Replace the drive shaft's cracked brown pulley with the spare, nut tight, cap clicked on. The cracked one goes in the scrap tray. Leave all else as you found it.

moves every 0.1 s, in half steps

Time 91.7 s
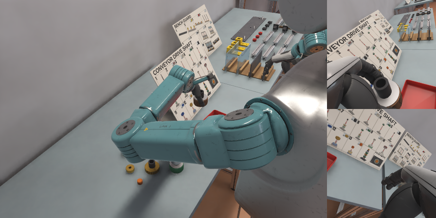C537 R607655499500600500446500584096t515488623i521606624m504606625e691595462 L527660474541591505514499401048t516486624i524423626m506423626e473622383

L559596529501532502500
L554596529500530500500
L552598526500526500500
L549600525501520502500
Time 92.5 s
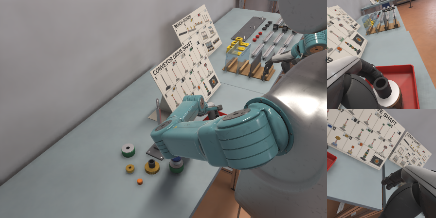C537 R607655499500600500446500584096t515488623i521606624m504606625e691596462 L545699483540591493485499401049t516487624i524423626m506423626e497635397

L501536502t500501500i500499500m500499500
L498516501t500501500i500499500m500499500
Lt500501500i500498500m500498500
Lt500501500i500497500m500497500
Lt500505500i500494500m500493500
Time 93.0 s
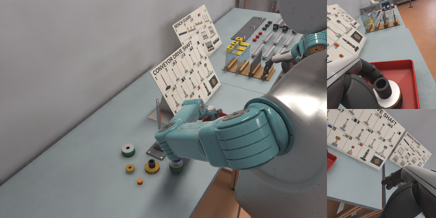C537 R607655499500600500446500584096t515488623i521606624m504606625e691596462 L545702483540591494486499401054t516489625i524420626m506420626e499637397

Lt500507500i500493500m500492500
Lt500504500
Lt500501500
L500490500i500498500m500498500
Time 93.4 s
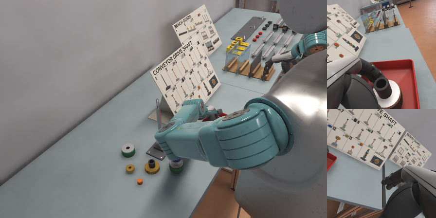C537 R607655499500600500446500584096t515488623i521606624m504606625e691596462 L545702483540592494486499401066t515495625i524414626m506413626e499637397

L500470500
L496442498e465474497
L487416494502496499500e450466492
L471406485500492500500e439464479
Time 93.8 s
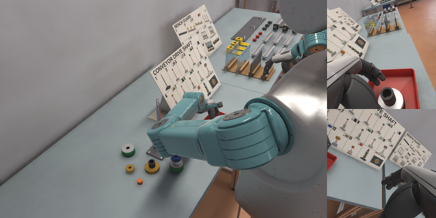C537 R607655499500600500446500584096t515488623i521606624m504606625e691596462 L544691482540592495487500401067t515494625i524412626m506412626e493633396

L453404475500488500500e435464468
L439410468499486498500
L429418463499484498500
L422426460499482498500
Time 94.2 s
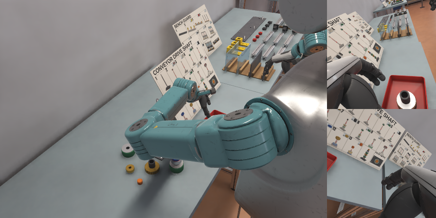C537 R607655499500600500446500584096t515488623i521606624m504606625e691595462 L532672476540592499497500400067t515494625i524412626m506411626e479625387

L416430458499478498500
L412436455499476498500
L409442454500474500500
L406452453500470500500e458468427
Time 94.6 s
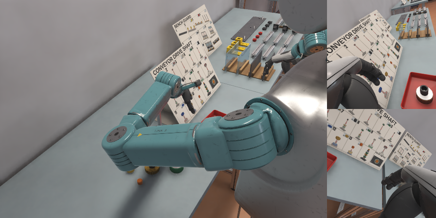C537 R607655499500600500446500584096t515488623i521606624m504606625e691595462 L514658467540591506515500401067t515494625i524412626m506411626e468619373

L402462454499468498500e463468424
L397476454499468498500e471472426
L395490455499468498500e479478426
L398514459500468500500
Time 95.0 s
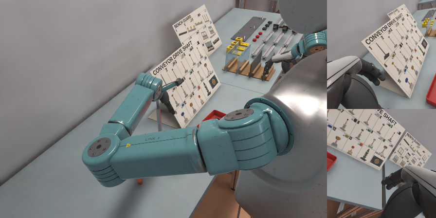C537 R607655499500600500446500584096t515488623i521606624m504606625e691595462 L492652458538591516538500407067t515494625i524412626m506411626e461613357

L401538464500470500500
L412562471500472500500
L424582482500474500500
L437596490500478500500
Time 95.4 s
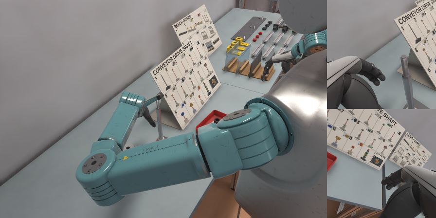C537 R607655499500600500446500584096t515488623i521606624m504606625e691595462 L473664452535591524556500417067t515494625i524412626m506411626e461615348

L449604495500482500500
L452602495500484500500
L447598496500486500500e515532512
L448578493501488502500e510520512
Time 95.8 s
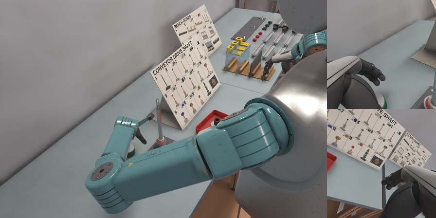C537 R607655499500600500446500584096t515488623i521606624m504606625e691596462 L463683451533591527565499424067t515494625i524412626m506411626e464623349

L450546489501492502500e503508505
L465518489
L482504495500498500500
hold
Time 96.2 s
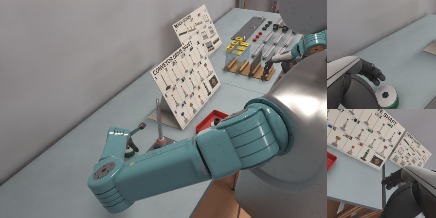C537 R607655499500600500446500584096t515488623i521606624m504606625e691596462 L454691449531591529569500427067t515494625i524412626m506411626e465624349

hold
hold
L490512511
L482524521
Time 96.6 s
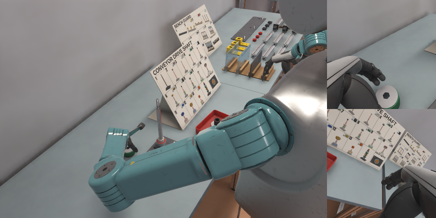C537 R607655499500600500446500584096t515488623i521606624m504606625e691596462 L453693451531591529569500427067t515494625i524412626m506411626e465624351

L482534521
L488540515t500498500i500501500m500503500
L494540506t500492500i500506500m500508500
L498534501t500489500i500510500m500512500
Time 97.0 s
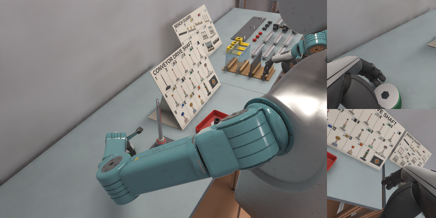C537 R607655499500600500446500584096t515488623i521606624m504606625e691596462 L451700454531591529569500427062t516492625i524414626m506415626e467628357

L500520500t500489500i500510500m500512500
Lt500497500i500504500m500506500
Lt500501500m500502499
Lt500493499i499504499m500505498
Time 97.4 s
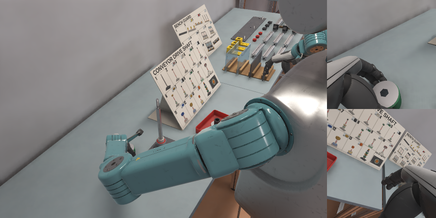C537 R607655499500600500446500584096t515488623i521606624m504606625e691596462 L451702454531591529569500427051t516488625i524422626m506421626e468629358

Lt500484498i499507499m500508498
L500490500t501479496i499509498m500511497
L500470500
L500440500t501479496i499510498m499512497
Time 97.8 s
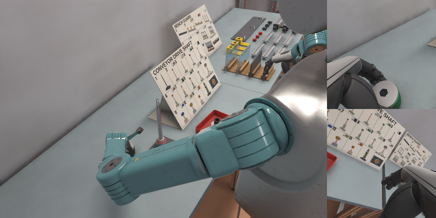C537 R607655499500600500446500584096t515488623i521606624m504606625e691596462 L451699453531591529569500427048t516486624i524423625m507422625e467628357

L503410498500502500500i499510499
L511392498500504500500
L517388496500506500500e476448470
L521388496500508500500e478448474
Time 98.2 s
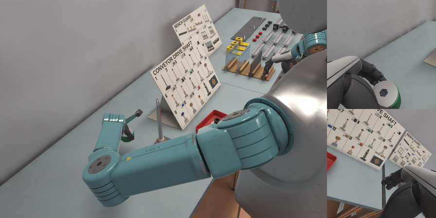C537 R607655499500600500446500584096t515488623i521606624m504606625e691596462 L453677453531591528567500425048t515486624i524423625m506422625e463619351

L525388494500508500500e483452477
L532390494501508497500e485456481
L536392493501510497500
L542396495499510498500
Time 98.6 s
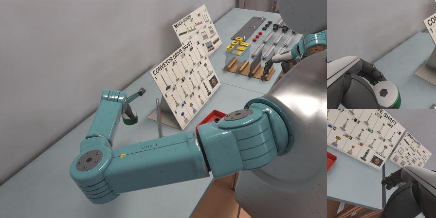C537 R607655499500600500446500584096t515488623i521606624m504606625e691596462 L460654451533591526562500422048t515486624i524423626m506422625e459610346

L548396498500510500500
L558404501500510500500
L565414508500508500500
L567440519499506498500
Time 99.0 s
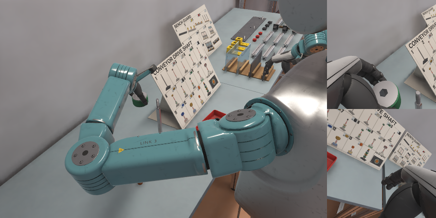C537 R607655499500600500446500584096t515488623i521606624m504606625e691596462 L471637451534591525558500418048t515486624i524423626m506422625e458604347

L564476530
L558502534500502500500e504506543
L549512528500502500500e504506536
L534510516
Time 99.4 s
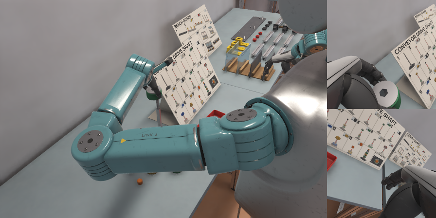C537 R607655499500600500446500584096t515488623i521606624m504606625e691596462 L484635458535591523556500417048t515486624i524423626m506422625e459605356

L516506506
L504500502502502499500
L500500500
L499500498500500500500
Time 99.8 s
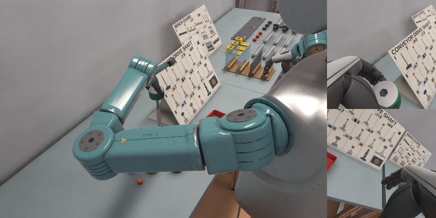C537 R607655499500600500446500584096t515488623i521606624m504606625e691596462 L485636458535591523555500417048t515486624i524423626m506422625e459606357

hold
hold
L500508500499502503500
L501520502500502504500
L503534501499502503500
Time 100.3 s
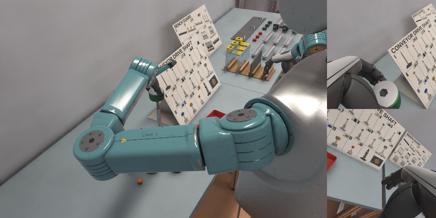C537 R607655499500600500446500584096t515488623i521606624m504606625e691596462 L485638458534591523555501416048t515486624i524423626m506422625e459606357

L503542501
L500548500
L500550500
L500540500
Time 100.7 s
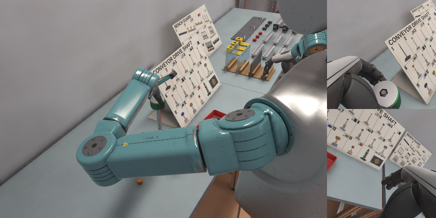C537 R607655499500600500446500584096t515488623i521606624m504606625e691596462 L485648458534591523554501416048t515486624i524423626m506422625e460611357

L500528500
L500514500501500502500
hold
L502500499
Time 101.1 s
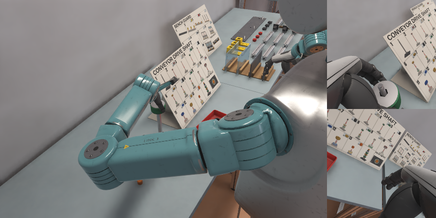C537 R607655499500600500446500584096t515488623i521606624m504606625e691596462 L485652459533591523554501416048t515486624i524423626m506422625e461612356

hold
hold
L500516500
L500536500
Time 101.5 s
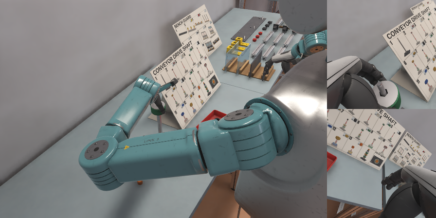C537 R607655499500600500446500584096t515488623i521606624m504606625e691596462 L485654458533591523554501416048t515486624i524423626m506422625e461613356

L500560500
L500578500e511526498
L499592498t500479496
L499594498
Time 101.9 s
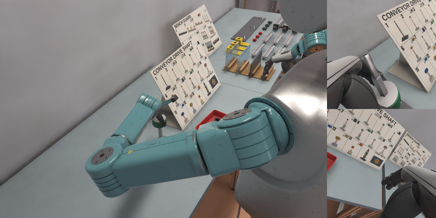C537 R607655499500600500446500584096t515488623i521606624m504606625e691595462 L485671458533591523554501416048t515486624i524423626m506422625e463619356

L502592499
L500584500t500484498i500508499m500509498
L500562500t500495500i500503500m500503500
L499538498t501500500i500499500m500499500
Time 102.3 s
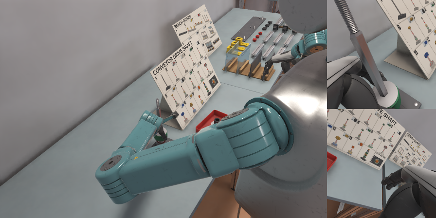C537 R607655499500600500446500584096t515488623i521606624m504606625e691595462 L485686459534591523554501416049t515486624i524423626m506422626e467627357

L502516499t501501500i500499500m500499500
Lt500501500i500498500m500498500
Lt500502500i500498500m500498500
Lt500505500i499493500m500495500
Lt500506500i500492500m500493500
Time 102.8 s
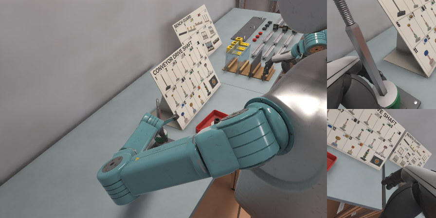C537 R607655499500600500446500584096t515488623i521606624m504606625e691595462 L485688458533591523554501416057t515489624i524418626m506418626e468628357

hold
hold
L483494492
L467486478t500496500i500501500m500503500
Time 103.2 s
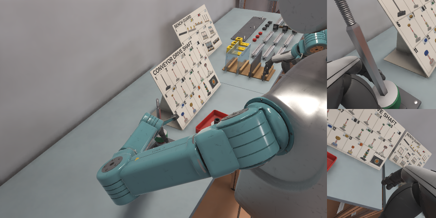C537 R607655499500600500446500584096t515488623i521606624m504606625e691595462 L484688458533591523554501416066t515494624i524413626m506412626e467627356

L455478463t500490500i500507500m500509500
L452472450t500488500i500511500m500512500e476456451
L474472445t500496500i500511500m500506500
L509476447t500497500i500505500m501505500
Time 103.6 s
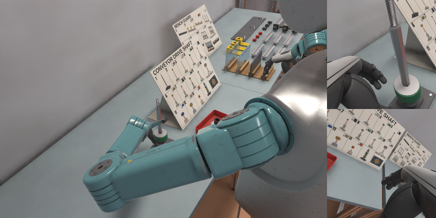C537 R607655499500600500446500584096t515488623i521606624m504606625e691595462 L476683450533591523555502416048t515484624i524421626m506422626e463620347

L550482456499502498500t500497500i500503500
L579486468t500501500m500501500
L597494488t500496499i500504499m500504498
L604500507t500498500i500501500m500501500
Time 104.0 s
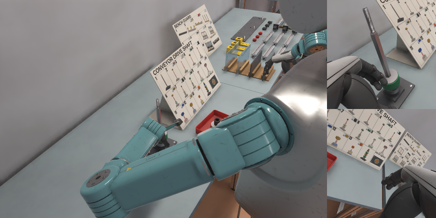C537 R607655499500600500446500584096t515488623i521606624m504606625e691595462 L490679441534591523554501416042t515482624i524426626m506425625e464621342

L603504527e521548551
L600506541499502498500m500499500e526550567
L594508554i500499500e535550577
L588510560e543546582
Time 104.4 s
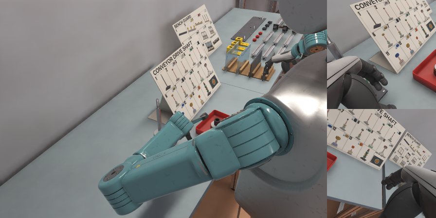C537 R607655499500600500446500584096t515488623i521606624m504606625e691596462 L512681449535591522553500415040t515481624i524426626m507426625e470632355

L584510568502500499500e548540586
L580508573
L578508574499502498500
L579506571
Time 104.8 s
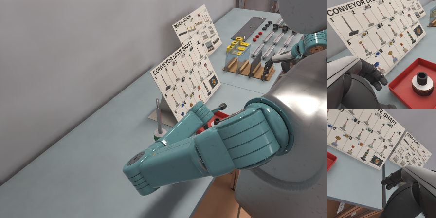C537 R607655499500600500446500584096t515488623i521606624m504606625e691596462 L529683464536591522553500415040t515481624i524425626m507426625e481640373

L583506566e566516577
L582504557e565512568
L569502541e553508549
L548500524e538506530
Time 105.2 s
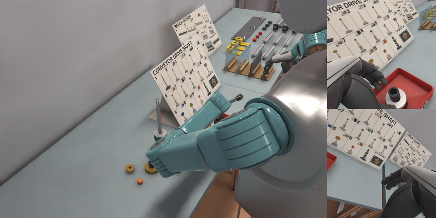C537 R607655499500600500446500584096t515488623i521606624m504606625e691596462 L545684476536591521552499415040t515481624i524425626m507426625e494642387

L525498510502500499500e519502514
hold
hold
L500500500
hold
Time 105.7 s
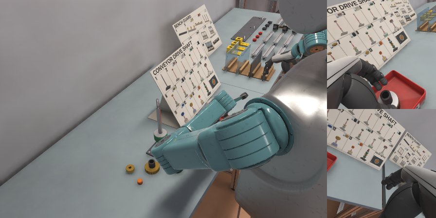C537 R607655499500600500446500584096t515488623i521606624m504606625e691596462 L549683477536591522552500415040t515481624i524425626m507426625e497642389

L495506508
L487516520
L481528526
L485538521
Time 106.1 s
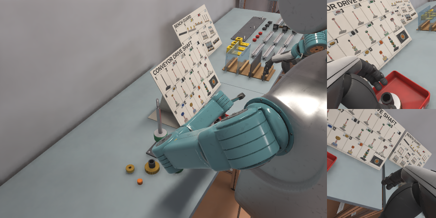C537 R607655499500600500446500584096t515488623i521606624m504606625e691596462 L546687481536591522552500415040t515481624i524425626m507426625e498642390

L493544512t500494500i500507500m500505501
L498540504t500489500i500512500m500511501
L498528501t500488500i500513500m500512500
L500514500t500498499i500503499m500502499
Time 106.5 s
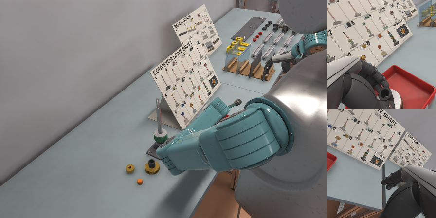C537 R607655499500600500446500584096t515488623i521606624m504606625e691596462 L546694482536591522552499415025t515473625i524434626m507433626e500644390

Lt500494498i499503498m500502498
Lt501488497i499505498m499504498
Lt501487497m499506498
L499496498i499506499
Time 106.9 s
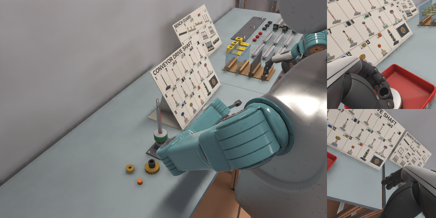C537 R607655499500600500446500584096t515488623i521606624m504606625e691596462 L545695482536591522552500415019t515470624i524437625m506435625e500645389

L497480499
L493458497i499507498e479484504
L475430487e458474498
L457412478e442468487
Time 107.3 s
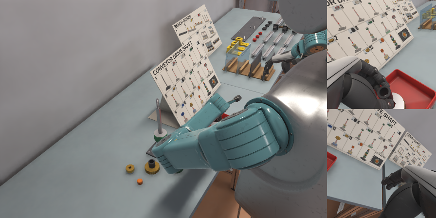C537 R607655499500600500446500584096t515488623i521606624m504606625e691596462 L544689482536591522552500415019t515470624i524437625m506436625e496642389

L444404472e438462481
L439406468e437458476
L435408468e438456473
L432412468e438454471
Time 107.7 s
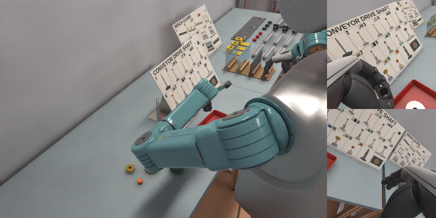C537 R607655499500600500446500584096t515488623i521606624m504606625e691595462 L531667475536590522553500415019t515470624i524437625m506436625e482633384

L429412467e443452467
L426414466e446450463
L425416468e449448461
L422420467e453448456
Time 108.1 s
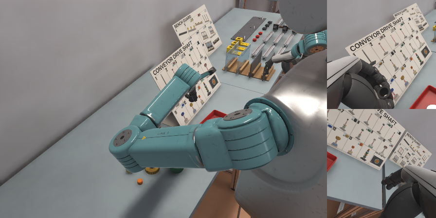C537 R607655499500600500446500584096t515488623i521606624m504606625e691596462 L515649468536590522552500415019t515470624i524437625m506436625e471623377

L417424467
L411436469
L407464474
L409488480
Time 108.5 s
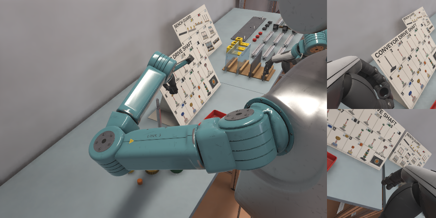C537 R607655499500600500446500584096t515488623i521606624m504606625e691595462 L500636462536591522552500415019t515470624i524437625m506436625e463614366

L424504482
L444508483
L470506491
hold
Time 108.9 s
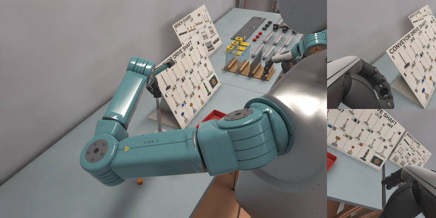C537 R607655499500600500446500584096t515488623i521606624m504606625e691596462 L485637458536591522552500415019t515470624i524437625m506436625e461613358

L500500500
hold
hold
L503510501502500503500t500488497m501505499
L504522500503500505500
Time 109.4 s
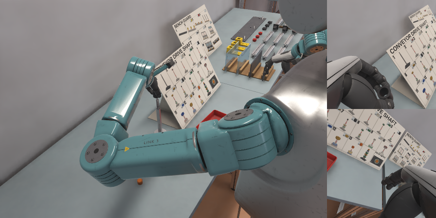C537 R607655499500600500446500584096t515488623i521606624m504606625e691596462 L485637458536591522552501415019t515470624i524437625m506436625e461613358

L503532498
L502538499
L500548500
L500556500e505516490
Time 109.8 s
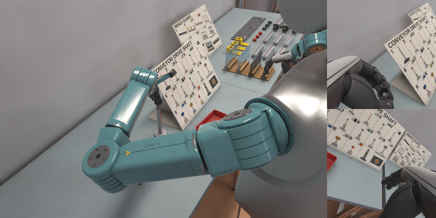C537 R607655499500600500446500584096t515488623i521606624m504606625e691596462 L485646458534591523552502415019t514470624i524437625m507435625e462617356

L502554499
L500550500
L500554500
L500564500
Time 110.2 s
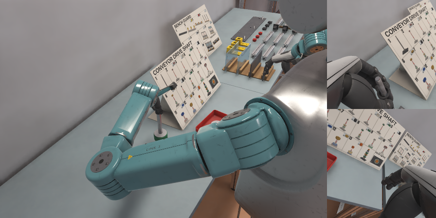C537 R607655499500600500446500584096t515488623i521606624m504606625e691595462 L485655458534591523552502415019t514470624i524437625m507435625e464621355

L500576500
L500582500
L500580500t503488496
L502572499t502491498i499505499m499504499
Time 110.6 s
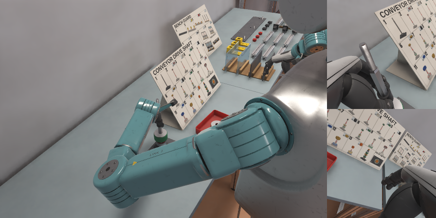C537 R607655499500600500446500584096t515488623i521606624m504606625e691595462 L485673458535591523552502415019t514470624i524437625m507435625e467627354

L502552499t500497500i500502500m500501500
L500534500t499501500i500499500m500499500
L500516500t500501500
Lt500502500i500498500m500498500
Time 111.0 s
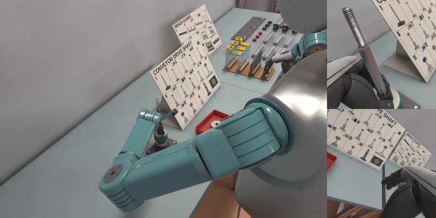C537 R607655499500600500446500584096t515488623i521606624m504606625e691595462 L485681458534591523552502415022t514471624i525436625m507434626e469631354

Lt500502500i500498500m500498500
Lt500506500i500494500m500494500
L500500500t501507500i500493500m500492500
hold
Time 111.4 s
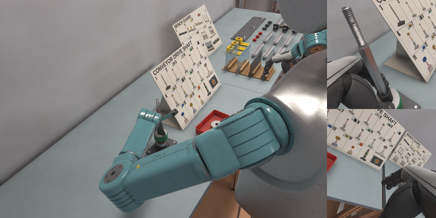C537 R607655499500600500446500584096t515488623i521606624m504606625e691595462 L485682458534591523552502415030t514475624i525431625m507430626e469631354

Li499497500m500498500
L493498497t501503500i499497500m500499500e492490495
L480492487t501508500i500492500m500494500
L465488475t500513500i500487500m500488500
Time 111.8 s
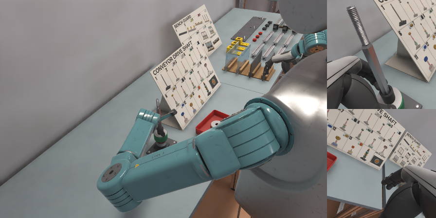C537 R607655499500600500446500584096t515488623i521606624m504606625e691596462 L484681457534591523552502415043t515481624i524424626m507424626e468629353

L459490462499500503500t500514500i500486500m500487500
L464500444496500505500
L478516421493500507500
L498532408490500511500
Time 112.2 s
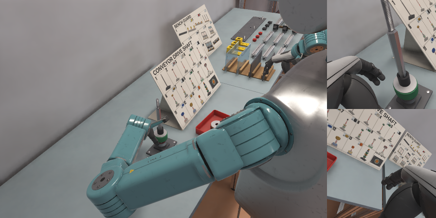C537 R607655499500600500446500584096t515488623i521606624m504606625e691596462 L476681445531593521552502415069t515495624i524411626m507411626e465624343

L520540409489500512500
L530538421490500511500
L524530442493500507500
L514518463
